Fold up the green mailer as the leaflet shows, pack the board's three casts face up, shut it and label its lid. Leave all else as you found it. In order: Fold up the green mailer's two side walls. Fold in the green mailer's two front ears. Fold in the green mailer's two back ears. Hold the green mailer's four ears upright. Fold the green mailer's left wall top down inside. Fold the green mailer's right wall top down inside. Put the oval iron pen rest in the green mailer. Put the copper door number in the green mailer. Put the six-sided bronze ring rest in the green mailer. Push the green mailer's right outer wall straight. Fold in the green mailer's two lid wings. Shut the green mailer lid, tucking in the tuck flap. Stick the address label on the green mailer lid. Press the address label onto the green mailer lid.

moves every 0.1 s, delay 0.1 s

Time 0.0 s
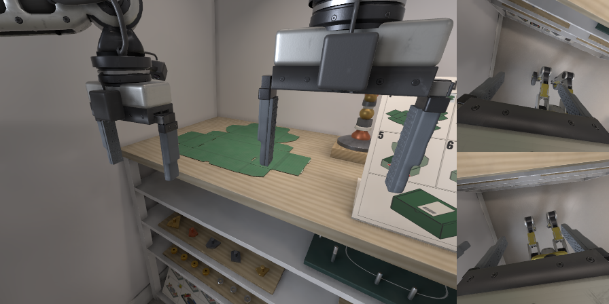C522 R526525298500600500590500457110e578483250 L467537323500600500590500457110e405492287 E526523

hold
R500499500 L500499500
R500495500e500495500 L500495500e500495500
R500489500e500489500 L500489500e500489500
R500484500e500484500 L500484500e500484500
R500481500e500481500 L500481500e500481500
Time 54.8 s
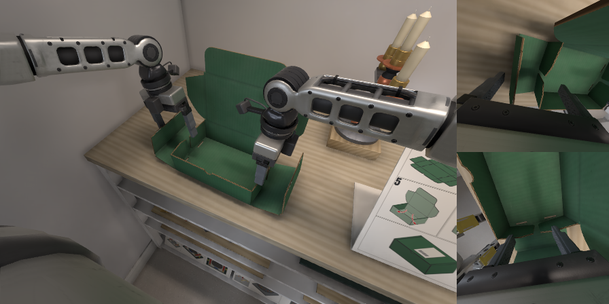C547 R523601328497600500546501589075e579536282 L464600361518598490587480454110e407530314 E524548

hold
hold
L502518502497500494500
L504533503494501490500
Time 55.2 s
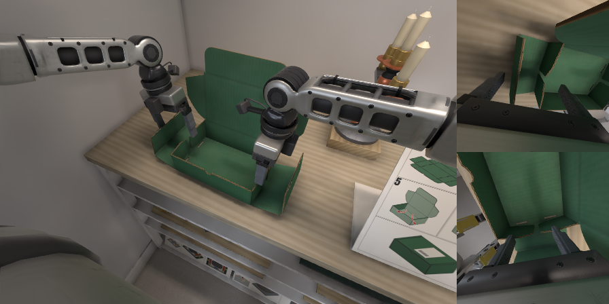C547 R523601329497600500546501589075e579536282 L464602361521597489586476454110e407531315 E524548

L504531502494501490500
L506519500496500491500
L508509497
L510503495499500498500
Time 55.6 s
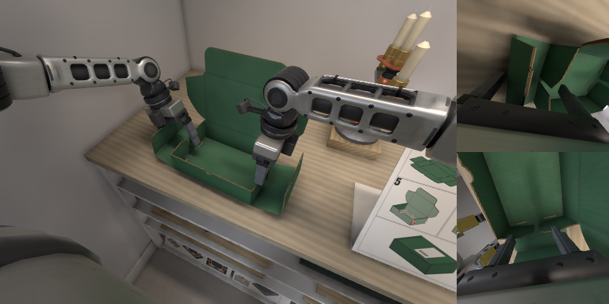C547 R523601328498600500546501589075e579536282 L466612361533593483582463456110e409536315 E524548

L509500497
L504499500
L505491499
L508482497
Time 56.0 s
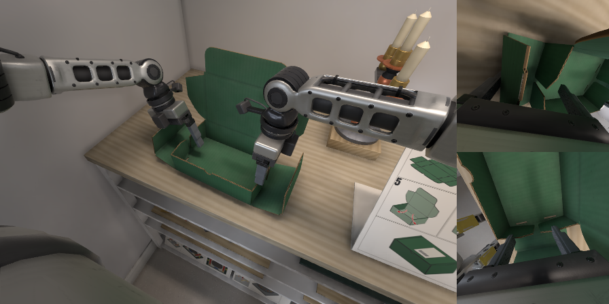C547 R523601328498600500546501589075e579536282 L469610360533593483582463456110e409536316 E524548

L511478495e498489500
L513480494499500499500
L516481492497500495500
L517482492494500490480
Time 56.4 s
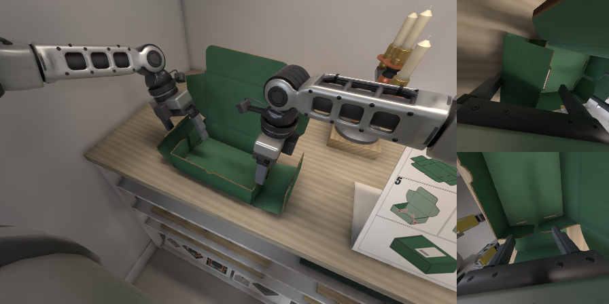C547 R523600328498600500546501589075e579536282 L473601357534592482581461456110e409532316 E524548

L514487494493500486500
L509494497494499485461
L504503501501496491500
L500510505510494498486
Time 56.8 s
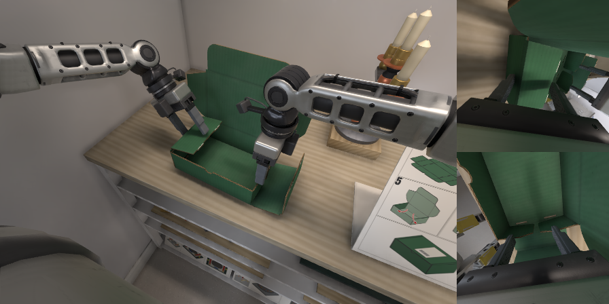C547 R524600328498600500546501589075e579536282 L478597355551583476573444461071e407533314 E524548

L498514507518492502500
L499515508522490502487
L499515509525489502500
L500515508525490502493
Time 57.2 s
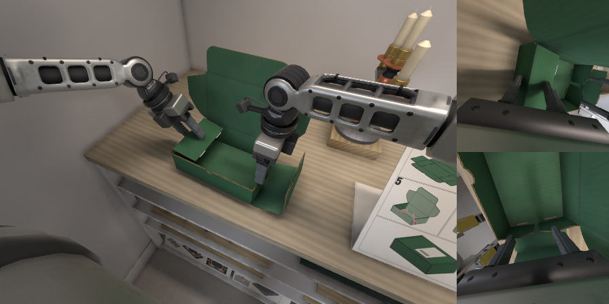C547 R523600329497600500546501589075e579536282 L477602358550587506580458457045e400533308 E524548

L501514506523493503500
L502514505521495504497
L502514503517498508500
L501516502514499514500e511505511
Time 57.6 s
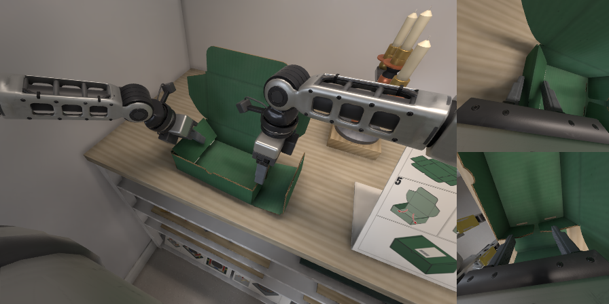C547 R523600329497600500546501589075e579536282 L477607360542581540586478454036e397534305 E524548

L499517503512499518500
L497516505511500518482
L495512505507500513500
L496509502503500507478
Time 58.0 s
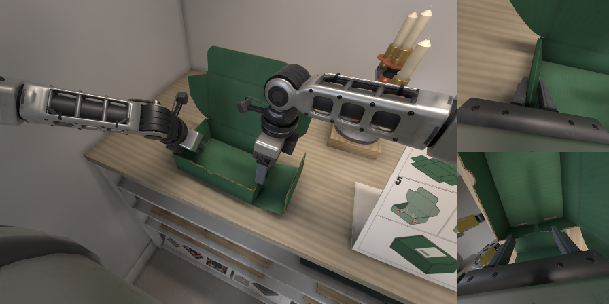C547 R524600329497600500546501589075e579536282 L477612361523581554588506452021e402537310 E524548

L497507502
L498507501
L498506501499499501500
L498505501498499499500
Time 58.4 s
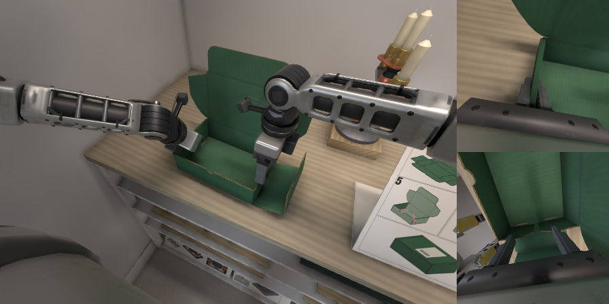C547 R524600329497600500546501589075e579536282 L476612362523581553587506452011e402537310 E524548

L498504501498499498500
L498503501498499497500
L498502501498499497500
L498501501
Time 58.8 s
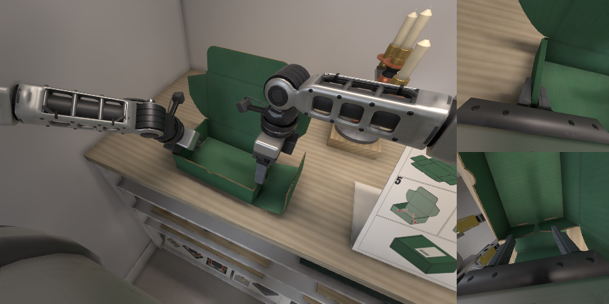C547 R523600329497600500546501589075e579536282 L475612361528582551588499453008e400536308 E524548

L498500501499500500500
L498499501501500502500
L498498501501500503500
hold
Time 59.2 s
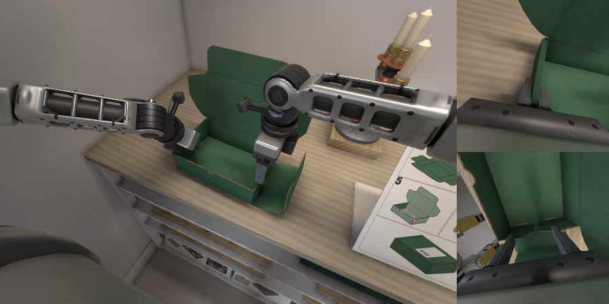C547 R523600329497600500546501589075e579536282 L475612361526582551588501453008e401536308 E524548

hold
L498502502500500501506
L498504502499500500500
L498507502499500499500
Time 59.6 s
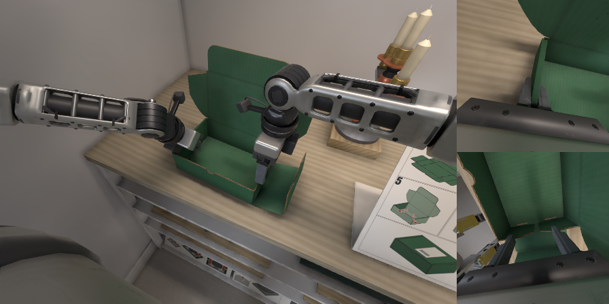C547 R524600329497600500546501589075e579536282 L475612361526582551588502453009e401536308 E524548

L498509502
L498512502
L498516502499500500500
L498519501499500500506
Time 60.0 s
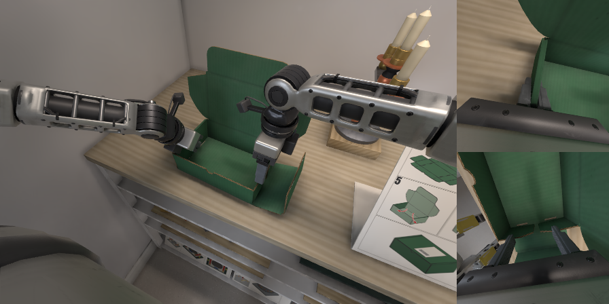C547 R524600329497600500546501589075e579536282 L476612362527581551588500453009e401537309 E524548

L498519501
L498519501499500500510
L498519501499501500506
L498517502
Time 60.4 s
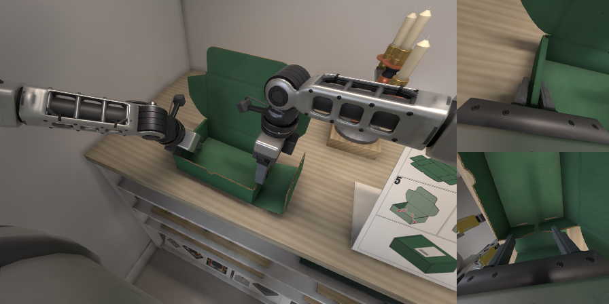C547 R523600329497600500546501589075e579536282 L476614361527582550588500453015e401537309 E524548

L498517503
L498516503
L498511503
R501510500 L498507504
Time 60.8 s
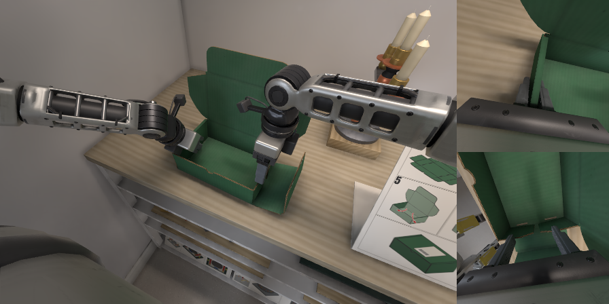C547 R524600329497600500546501589075e579536282 L476614361527583549588500452015e401537310 E524548

L498506504
hold
L499506503
hold
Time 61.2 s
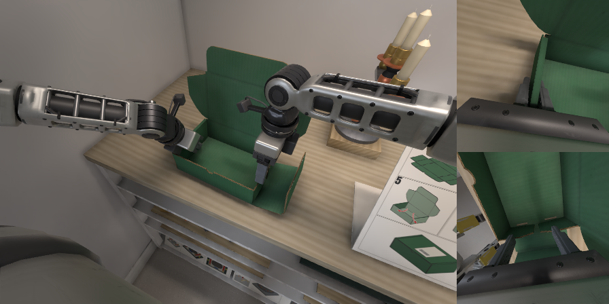C547 R524600329497600500546501589074e579536282 L475613361527583549588500452015e401537309 E524548

R501507499500501499504 L498507503501499499497
R504492497500506499500
R506476494499513500508 L498507502501500500497
R506472495499526502500
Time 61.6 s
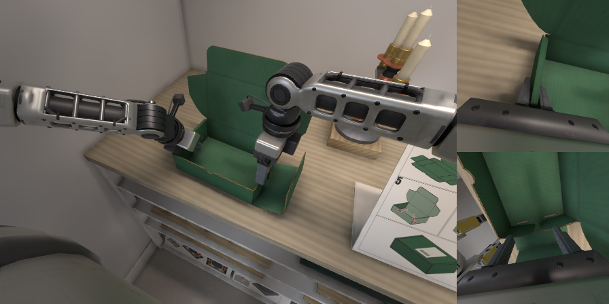C547 R524597327498600500551501586085e580535281 L475613361527583550588500453010e401537308 E524548

R505482496499539503509 L499507502501500500497
R506491498498547503500e510495496
R505493499498551503508e511493495
R505494499498552503500 Le501500501
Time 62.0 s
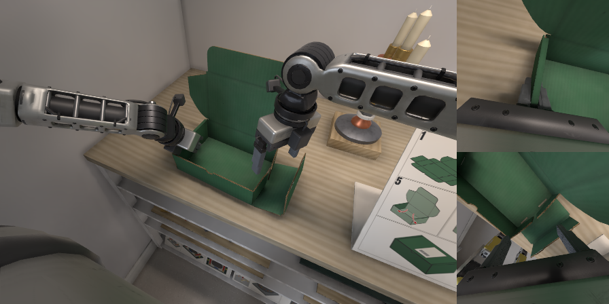C547 R527589326493600501594506534102e586531279 L475613361527583550588500453009e401537308 E524548

R505495498498551503507
R505497499498548503500
R505503499499542504500
R505511501500528505500
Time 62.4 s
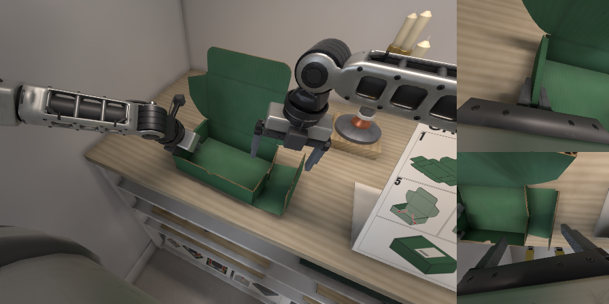C547 R529588325490599505593511465109e591531277 L475614361527583550588500453009e401537309 E524548

R506521502501515505500
R505528503502506506500
R505528503503501506500
R503518502
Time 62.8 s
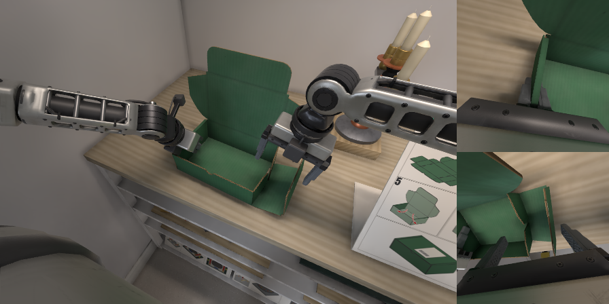C547 R531597325484598508586518453109e594536274 L475614361527583550588500453009e401537309 E524548

R501507501
L499507502501500499500
R500501501500500500500
hold
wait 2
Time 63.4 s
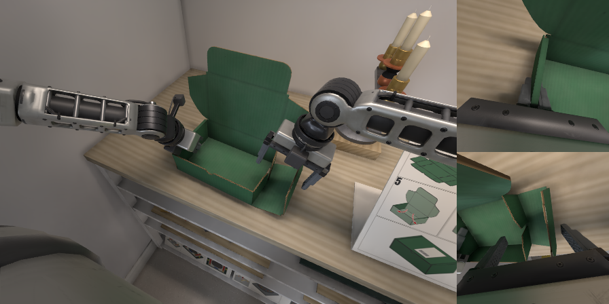C547 R532600325482598510586521454109e596539273 L475614361527583550588500453009e401537309 E524548

hold
R500501502
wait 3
R499518501503500505500
R498532502506500510500
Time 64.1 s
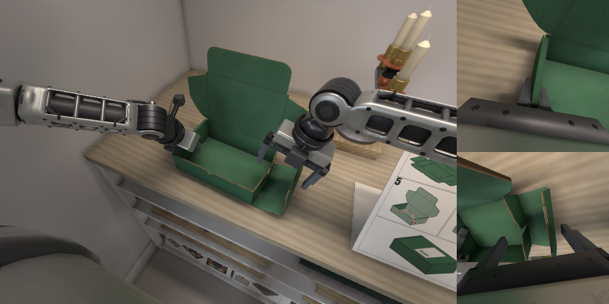C547 R532600326482598510586521454109e596539273 L475614361527583550588500453009e401537309 E524548

R498531502506500511500
R496519503505500509500
R492508505
R490502507
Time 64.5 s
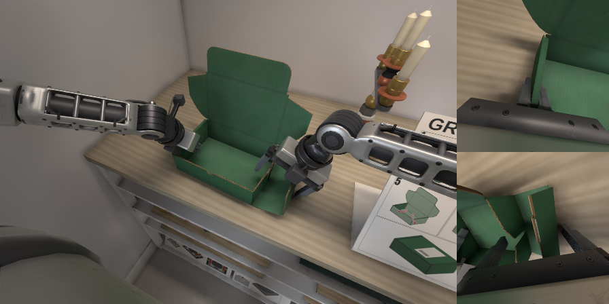C547 R531611326468593517582536456109e599549268 L475614361527583550588500453009e401537309 E524548

R492500506
R496499503
R495490503500500501500
R492482505e498488506
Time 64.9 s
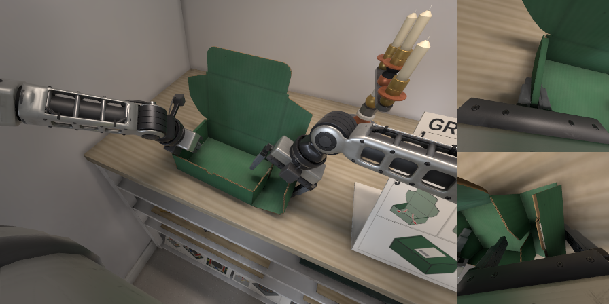C547 R528611328468593518582537456109e597549269 L475614361527583550588500453009e401537309 E524548

R489479507
R487480508
R484480510503500505500
R483481511506500510480
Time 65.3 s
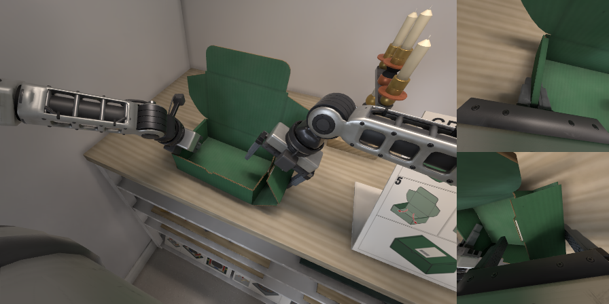C547 R524602330467593518582538456109e595544272 L475613361527583550588500453009e401536309 E524548

R487487508508500513500
R491493507510501512473
R498502504509504503500
R503509503507506493486
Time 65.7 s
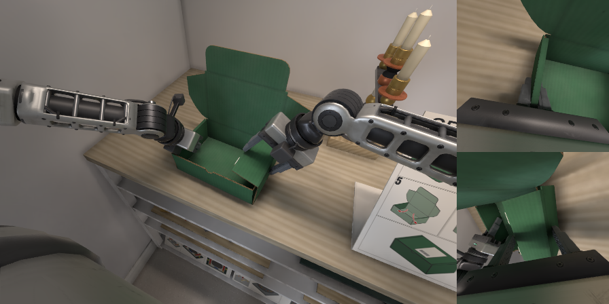C547 R518596333453583530573556461071e598548269 L475613361527583549588500453009e401536309 E524548

R506514502507508485500
R505515503510510480487
R507517504512511477500
R506517505512510477493
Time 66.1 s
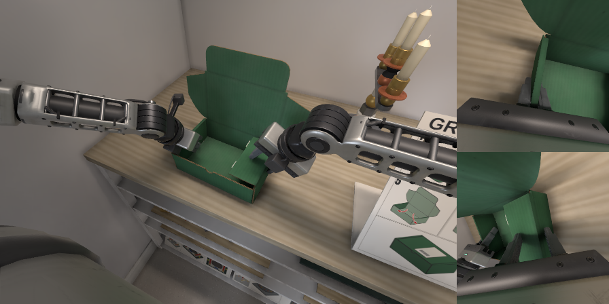C547 R521601334477586545580543458045e594546273 L475613362526583550588500453009e401537309 E524548

R506516506510508477500e471499517
R504515505507506476497
R503515504500503477500
R503517502494501479500
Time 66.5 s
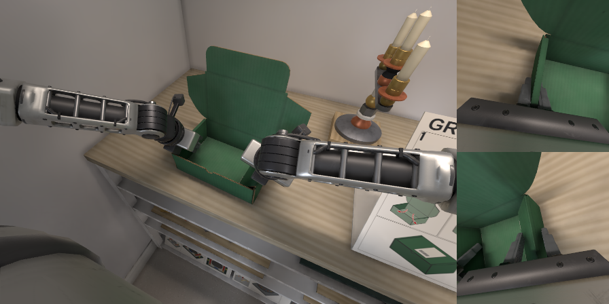C547 R523607335508582557586524454036e584546278 L475614362526583550588501453009e401537309 E524548

R504517500490501481497
R505515498490500483482
R505509498494500489500
R503507499497500495490
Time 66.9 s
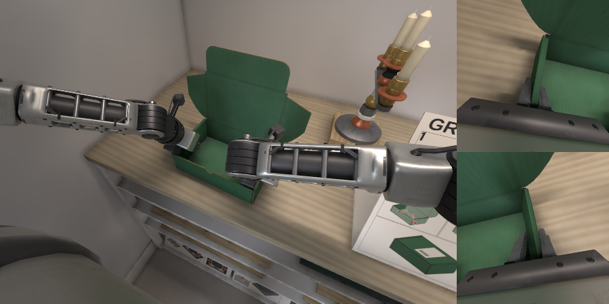C547 R524612335531582548588494453024e571546282 L475614362526583550588501453009e401537309 E524548

R503506499499501498490
R503505499499501499490
R503504499501501501491e503498500
R501504500502501503492
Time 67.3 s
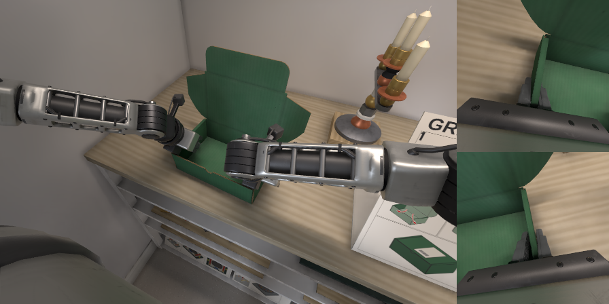C547 R525612335532582548588493453015e572546282 L475614362526583550588501453009e401537309 E524548

R501503500503501504493
R501502500503501504495
R501501500502501503495
R501500501501500501495
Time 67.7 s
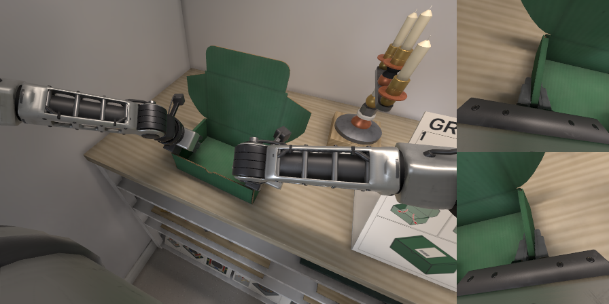C547 R526612334526582551588501453009e575546281 L475614361526583550588501453009e401537309 E524548

R501499501500500499500
R501498501499500497500
R501498501499500497500
hold
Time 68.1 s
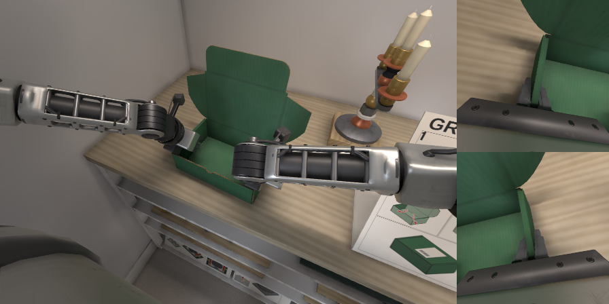C547 R526612334528582550588499453008e575546281 L475614361526583550588500453009e401536309 E524548

hold
R501503501500500500506
R501507501501500501500
R501510501
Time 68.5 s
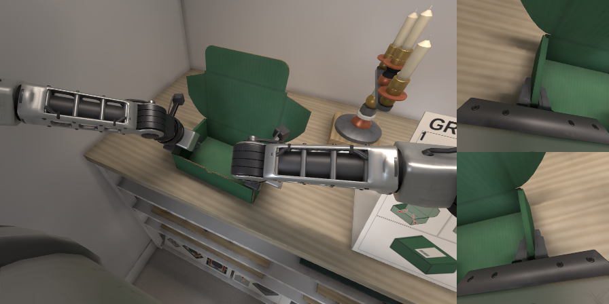C547 R526612334527582550588499453009e575546281 L475614362526583550588500453009e401537309 E524548

R501512501
R501515501
R501518501500500500506
R501518501
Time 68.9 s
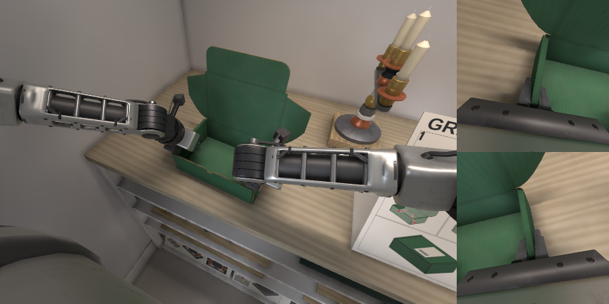C547 R526613335527582551588500453009e575547282 L475614362526583550588501453009e401537309 E524548

R501518501500500500510
R501518501500500500506
R502516501
R502516502
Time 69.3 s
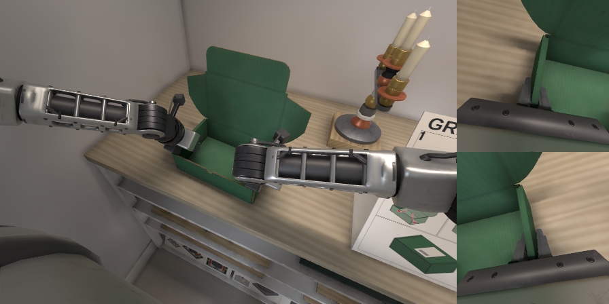C547 R525614334526583549588501453015e575547281 L475614362526583550588501453009e401537309 E524548

R503515502
R503510502
R503506502
R503505502
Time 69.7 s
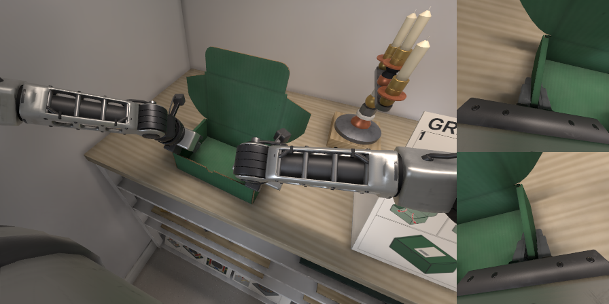C547 R525614334525584549588501453015e575547281 L475614362526583550588501453009e401537309 E524548

hold
hold
R502506502502500498497
hold
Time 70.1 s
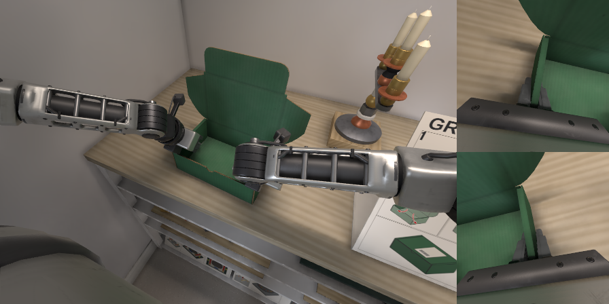C547 R525614334526583550588501453015e575547281 L475614362526583550588501453009e401537309 E524548

R502507501501501499497
hold
R501507502501500499497
hold
R502506503501498499500e499498501 L502506499501499499500
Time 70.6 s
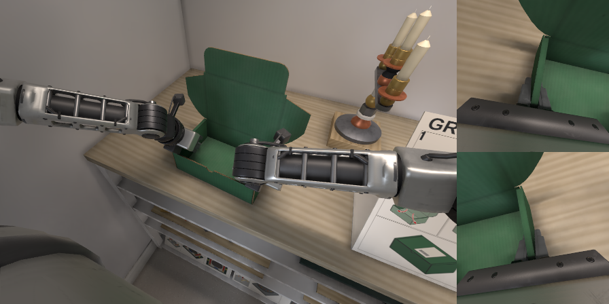C547 R525614334526583550588500452009e575547281 L475614362526583550588501453009e401537309 E524548

R511502510501492499500 L505502495501493499500
R521498519501485499500 L509498489501485499500
R527497525502480500500 L514497485501480499500
R527497527502478500500 L515497482501479499500
